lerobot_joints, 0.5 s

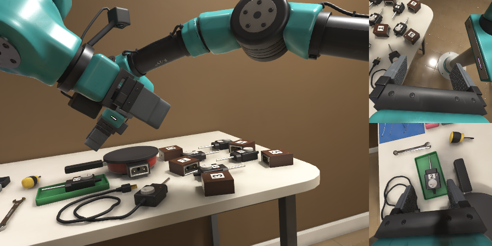R joints -19 72 39 19 46 121, 862 107 130, 30 63 -72, 90 -43 0, 67. L joints 0 23 108 37 62 56, 498 173 232, -12 -79 -60, -98 20 -7, 94. Camera 152 397 267, 74 -66 -15, -67 -74 -10
{"right_j1.pos": -19.4, "right_j2.pos": 72.3, "right_j3.pos": 39.3, "right_j4.pos": 18.5, "right_j5.pos": 45.7, "right_j6.pos": 120.9, "right_grip.pos": 71, "left_j1.pos": 0.2, "left_j2.pos": 23.4, "left_j3.pos": 107.9, "left_j4.pos": 37.0, "left_j5.pos": 62.3, "left_j6.pos": 56.2, "left_grip.pos": 100}

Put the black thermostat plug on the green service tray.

{"right_j1.pos": -18.6, "right_j2.pos": 66.4, "right_j3.pos": 46.3, "right_j4.pos": 19.2, "right_j5.pos": 45.1, "right_j6.pos": 119.5, "right_grip.pos": 99, "left_j1.pos": 0.2, "left_j2.pos": 23.4, "left_j3.pos": 107.9, "left_j4.pos": 37.0, "left_j5.pos": 62.3, "left_j6.pos": 56.2, "left_grip.pos": 100}
